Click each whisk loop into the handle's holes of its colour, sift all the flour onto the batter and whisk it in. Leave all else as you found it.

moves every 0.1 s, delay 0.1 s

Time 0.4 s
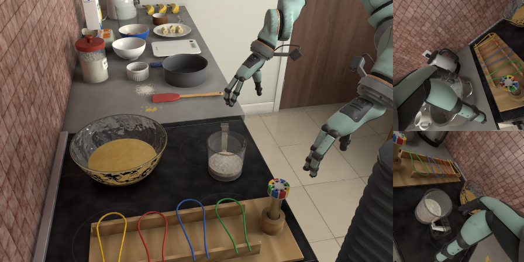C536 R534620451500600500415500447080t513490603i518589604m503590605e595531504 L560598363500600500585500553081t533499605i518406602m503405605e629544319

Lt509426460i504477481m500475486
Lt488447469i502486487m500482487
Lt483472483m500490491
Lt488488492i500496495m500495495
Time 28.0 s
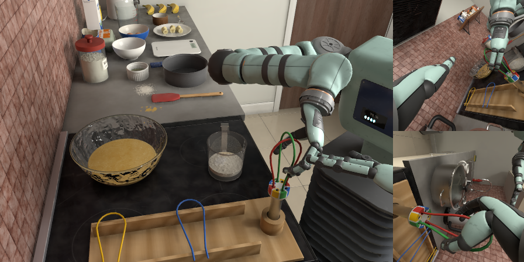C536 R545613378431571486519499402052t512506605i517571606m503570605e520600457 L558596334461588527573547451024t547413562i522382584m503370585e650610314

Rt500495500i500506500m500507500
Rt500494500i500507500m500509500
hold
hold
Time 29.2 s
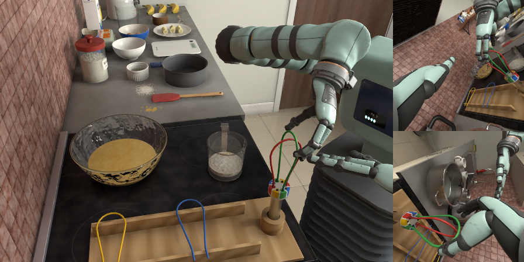C536 R546598377447584504500505400070t512498605i518581606m503580605e524584454 L559596334461588527573547451024t547413562i522382584m503370585e650610314

R434479486505528474500 L489505524
R428491488501528476500 L482507538
R428501491497528480500 L477507549500500500500
R429512495493529483500 L475508556
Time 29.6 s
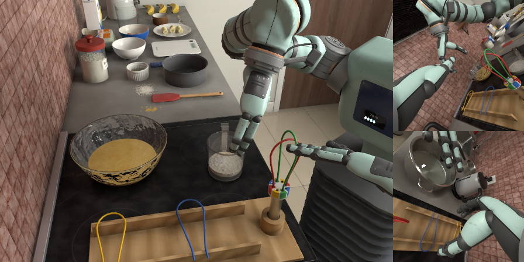C536 R519592371489597523464518408070t512498605i518581606m503580605e528579449 L552599346461588526574547451024t547413562i522382584m503370585e646611315

R430521497490529485500 L475508558
R434529499486528487500 L476509556
R437535501484527489500 L478510550e468507516
R440541503481526492500 L484511536
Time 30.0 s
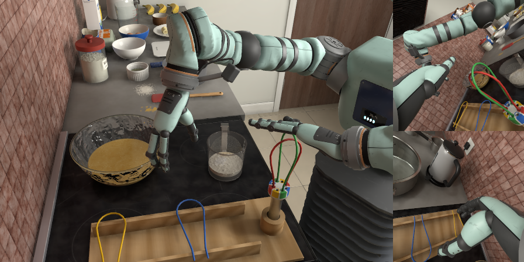C536 R490602369521598505433517427070t512498605i518581606m503580605e529583444 L541603370461588526574547451024t547413562i522382584m503370585e633612319

R445547503479526493500 L491510522
R451551504477525494500 L497506511
R456554505476524496500
R463555505475522497500
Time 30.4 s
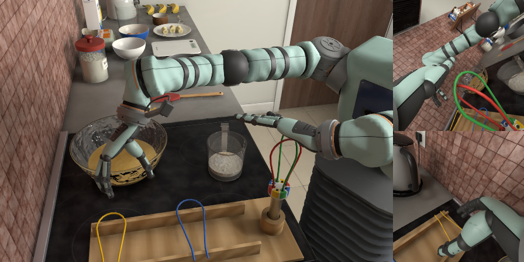C536 R467622369527590465412508453070t512498605i518581606m503581605e524597449 L537607378461588527574547451024t547413562i522382584m503370585e627614323

R471552504476520498500
R483540502481516498500
R494526499487511499500
R500513499493506500500
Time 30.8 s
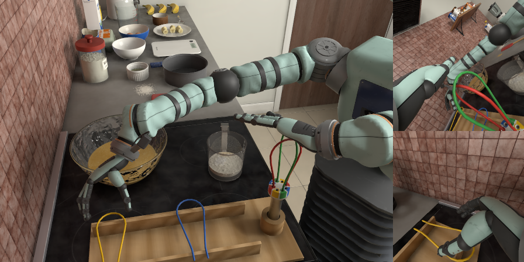C536 R455641369517573434403502477070t512498605i518581606m503581605e520615458 L537607378461588527573547451024t547413562i522382584m503370585e627615323

hold
hold
hold
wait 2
R503499501
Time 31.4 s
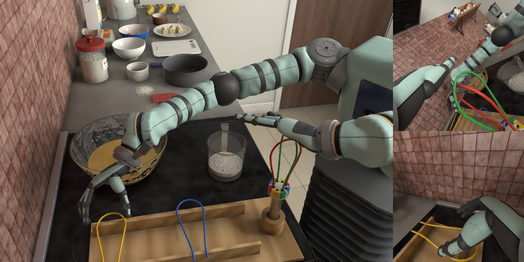C536 R455643368515570430402501480070t512498605i518581606m503581605e520618460 L537607378461588527573547451024t547413562i522382584m503370585e627615323

L502499500
hold
hold
hold
R503505497 L504501505
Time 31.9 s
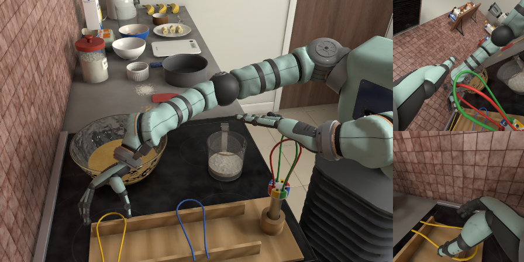C536 R455643368515570430402501480070t512498605i518581606m503581605e520618460 L537607378461588527573547451024t547413562i522382584m503370585e627615323

R504512494 L508503509
R504516492 L507506507
R504518491 L503507503
R504516492 L501504501
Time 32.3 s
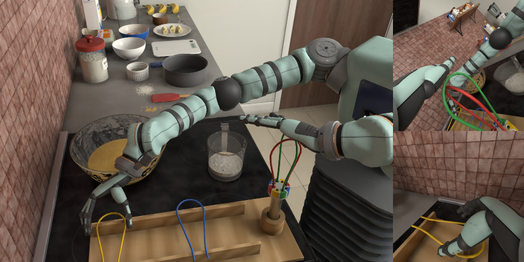C536 R456650365515570430402501480070t512498605i518581606m503581605e522620457 L539610381461588526574547451024t547413562i522382584m503370585e628616323

R504511494t500502500i500499500m500497500 L500501499
R503505498t500508500i500493500m500491500 L496501495
Rt500511500i500490500m500488500 L493503492
Rt500511500i500490500m500489501 L494509493
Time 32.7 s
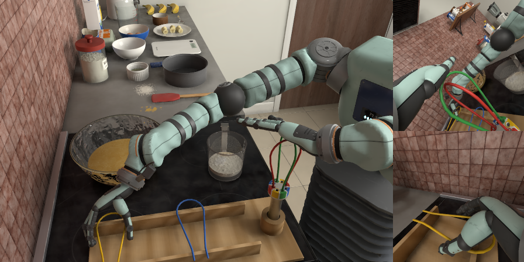C536 R456654363515570430402501480060t512502605i518577606m503575605e524622453 L538610379461588527574547451024t547413562i522382584m503370585e627617323

Rt500503500i500492500m500495501 L496513496
Rt500499500i500501500m500497500 L498510498
Rt500502500i500500499m500500499
Rt501504500
